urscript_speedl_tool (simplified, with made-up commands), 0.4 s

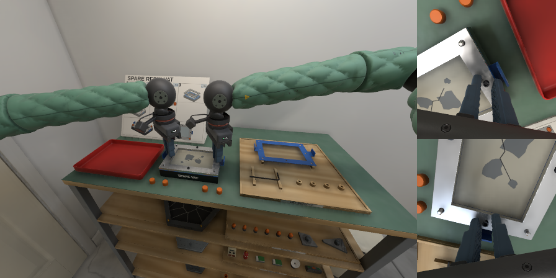R 31 325 422, 0 100 0, -32 1 95, 16. L -140 324 451, 0 100 0, -63 0 77, 16. Base. Camera 378, 0 51 86, 100 0 0

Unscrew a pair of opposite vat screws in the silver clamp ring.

right: speedl(in_tool([-0.001, -0.001, 0.000, -0.01, 0.00, 2.03]), a=5)
right: rq_move(219)
left: speedl(in_tool([0.001, 0.000, 0.002, 0.00, 0.00, 2.03]), a=5)
left: rq_move(218)
set_base([0.000, 0.000, 0.000])
